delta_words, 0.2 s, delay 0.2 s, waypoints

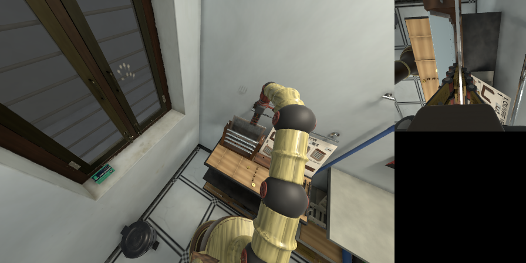R 416 708 666, -1 100 -1, 56 2 83, 5. Base. Camera 1054, 0 77 64, 100 0 0

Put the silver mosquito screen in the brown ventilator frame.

R down 70 tipaway 0 close 5 B500500500
